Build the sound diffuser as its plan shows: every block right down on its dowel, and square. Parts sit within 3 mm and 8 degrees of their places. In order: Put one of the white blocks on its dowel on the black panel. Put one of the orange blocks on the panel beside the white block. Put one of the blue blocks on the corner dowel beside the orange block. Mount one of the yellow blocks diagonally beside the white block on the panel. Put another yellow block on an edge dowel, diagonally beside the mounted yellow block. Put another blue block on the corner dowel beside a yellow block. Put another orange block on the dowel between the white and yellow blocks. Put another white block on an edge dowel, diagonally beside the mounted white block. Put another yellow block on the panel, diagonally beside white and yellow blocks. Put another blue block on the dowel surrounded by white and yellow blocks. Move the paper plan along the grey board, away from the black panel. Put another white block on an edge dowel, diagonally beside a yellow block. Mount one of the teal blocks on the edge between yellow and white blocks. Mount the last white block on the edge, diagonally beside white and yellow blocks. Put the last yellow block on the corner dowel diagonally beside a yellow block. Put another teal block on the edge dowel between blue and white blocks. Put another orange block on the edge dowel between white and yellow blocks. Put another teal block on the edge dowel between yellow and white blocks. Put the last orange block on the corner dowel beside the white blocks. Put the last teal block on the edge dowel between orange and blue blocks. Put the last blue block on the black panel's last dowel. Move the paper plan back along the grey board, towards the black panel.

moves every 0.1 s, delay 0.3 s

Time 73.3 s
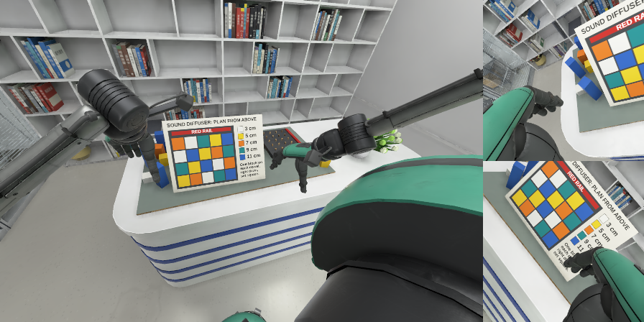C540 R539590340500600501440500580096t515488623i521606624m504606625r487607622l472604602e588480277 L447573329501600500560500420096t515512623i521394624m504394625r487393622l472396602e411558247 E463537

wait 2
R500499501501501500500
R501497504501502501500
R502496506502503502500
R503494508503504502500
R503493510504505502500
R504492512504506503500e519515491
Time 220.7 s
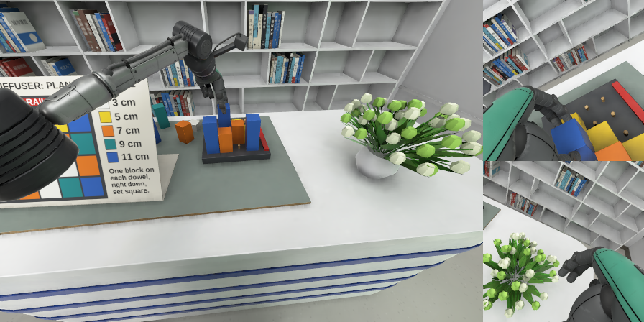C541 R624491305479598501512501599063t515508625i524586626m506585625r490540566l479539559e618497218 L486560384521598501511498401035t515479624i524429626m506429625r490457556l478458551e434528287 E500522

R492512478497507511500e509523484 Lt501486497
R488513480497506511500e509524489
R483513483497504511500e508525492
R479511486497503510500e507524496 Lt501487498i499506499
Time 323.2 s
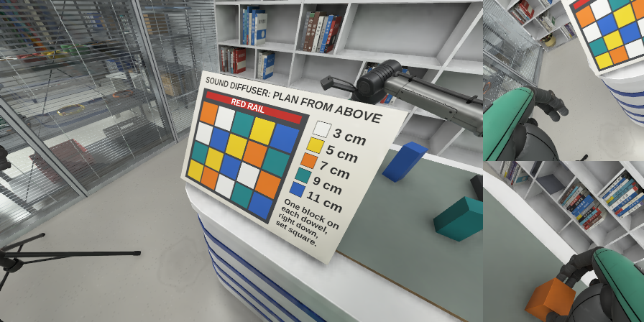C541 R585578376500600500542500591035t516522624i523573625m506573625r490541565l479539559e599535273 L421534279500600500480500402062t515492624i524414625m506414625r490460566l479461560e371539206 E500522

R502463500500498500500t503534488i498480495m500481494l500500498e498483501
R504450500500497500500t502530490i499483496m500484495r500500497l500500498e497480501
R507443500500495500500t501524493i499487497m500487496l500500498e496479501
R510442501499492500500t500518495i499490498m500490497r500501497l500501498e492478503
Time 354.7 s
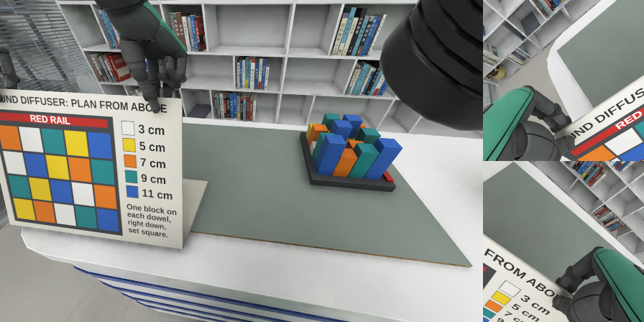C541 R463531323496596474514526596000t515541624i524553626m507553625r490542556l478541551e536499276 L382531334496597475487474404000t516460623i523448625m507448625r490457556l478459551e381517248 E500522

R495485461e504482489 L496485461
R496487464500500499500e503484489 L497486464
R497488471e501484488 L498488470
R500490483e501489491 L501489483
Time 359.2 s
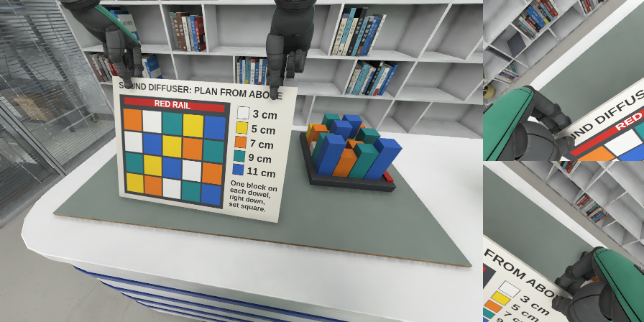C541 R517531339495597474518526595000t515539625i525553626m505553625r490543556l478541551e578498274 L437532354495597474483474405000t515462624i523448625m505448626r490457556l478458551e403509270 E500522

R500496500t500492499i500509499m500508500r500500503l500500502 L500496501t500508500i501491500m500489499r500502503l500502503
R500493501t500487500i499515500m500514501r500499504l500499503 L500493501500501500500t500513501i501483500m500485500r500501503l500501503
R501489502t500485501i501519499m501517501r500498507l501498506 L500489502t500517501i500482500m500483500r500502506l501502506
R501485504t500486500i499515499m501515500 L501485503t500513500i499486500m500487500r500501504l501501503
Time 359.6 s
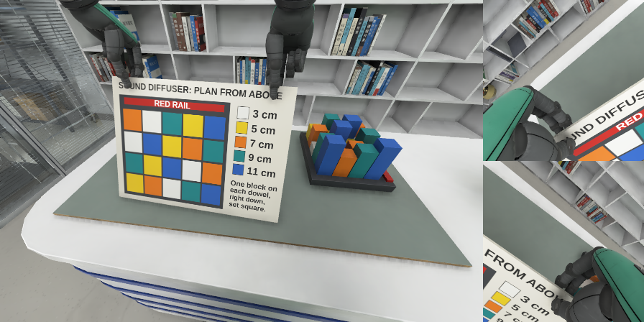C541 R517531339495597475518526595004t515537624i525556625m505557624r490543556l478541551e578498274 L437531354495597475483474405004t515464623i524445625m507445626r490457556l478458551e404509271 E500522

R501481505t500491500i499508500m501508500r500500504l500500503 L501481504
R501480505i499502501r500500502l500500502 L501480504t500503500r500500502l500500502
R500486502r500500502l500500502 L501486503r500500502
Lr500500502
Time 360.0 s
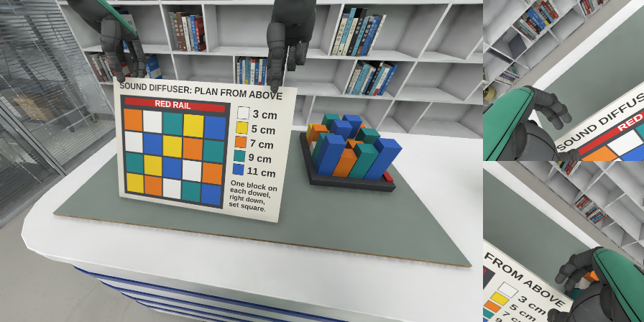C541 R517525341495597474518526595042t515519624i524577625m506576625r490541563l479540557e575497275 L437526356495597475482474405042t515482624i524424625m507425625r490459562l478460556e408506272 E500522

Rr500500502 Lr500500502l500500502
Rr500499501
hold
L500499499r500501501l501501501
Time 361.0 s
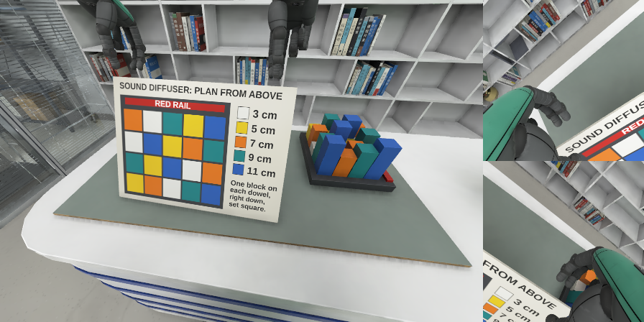C541 R517522342495597475518526595044t515517624i524576626m506577625r490540566l479540559e573496274 L437522356495597475482474405044t515483624i524424625m507424625r490460566l479461560e410505273 E500522

R499483487t500491500i500509500m500509500 L498483487t500509500i500491500m500491500
R498478482 L498478482
R497478482 L498478482
R498478484e499488492 L498479483
R498481485 L498480485
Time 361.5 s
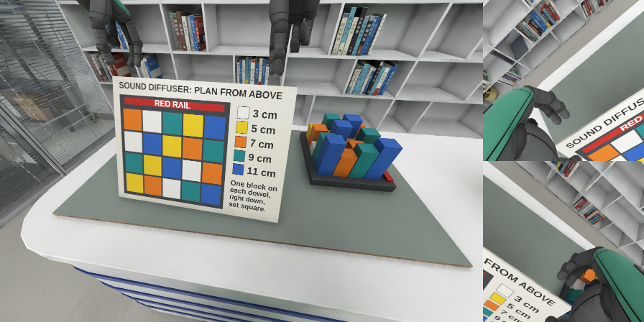C541 R517518338495597474518526595057t515511624i524583626m506583626r490540566l479540559e574494273 L436518353495597475482474405057t515489624i524417625m507417625r490460566l479461560e409503271 E500522

R499487490 L498488490
hold
hold
L501500501
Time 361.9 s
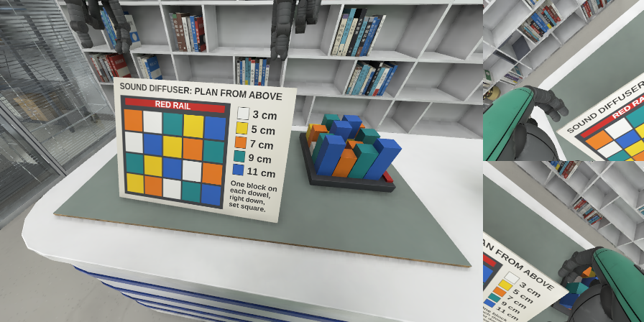C541 R516510332495597475518526595062t515508624i524585626m506586625r490540566l479540559e574490270 L435510347495597475482475405062t515492624i524415625m507415625r490460566l479461560e407501269 E500522

hold
hold
L500499499
hold
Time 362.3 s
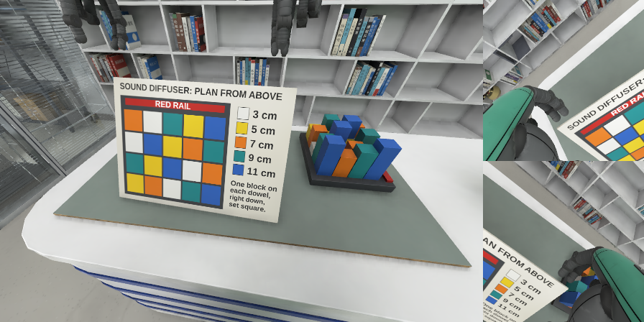C541 R516509332495597474518526595062t515508624i524585626m506586625r490540566l479540559e573490270 L436510347495597475482474405062t515492624i524415625m507415625r490460566l479461560e407501269 E500522

hold
hold
R500499499
hold
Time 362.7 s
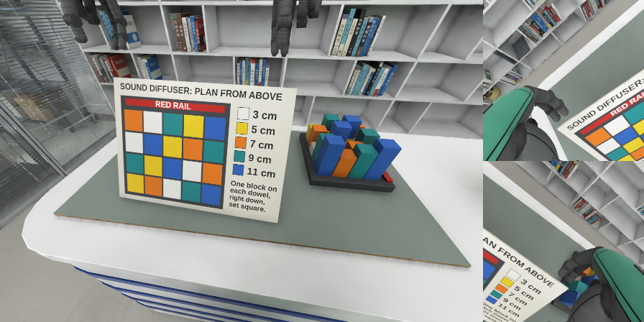C541 R516509332495597475518526595062t515508624i524585626m506586625r490540566l479540559e573490270 L436510347495597475482474405062t515492624i524415625m507415625r490460566l479461560e407501269 E500522

hold
hold
hold
hold
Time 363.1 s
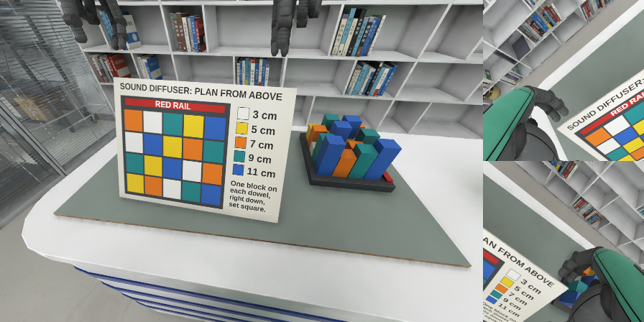C541 R516509332495597474518526595062t515508624i524585626m506586625r490540566l479540559e573490270 L436510347495597475482474405062t515492624i524415625m507415625r490460566l479461560e407501269 E500522

hold
hold
hold
hold
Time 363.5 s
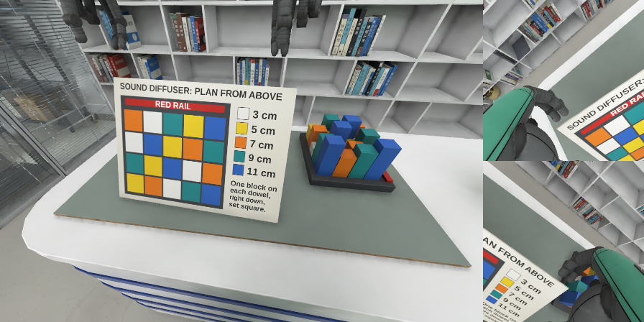C541 R516509332495597475518526595062t515508624i524585626m506586625r490540566l479540559e573490270 L435510347495597475482474405062t515492624i524415625m507415625r490460566l479461560e407501269 E500522

done
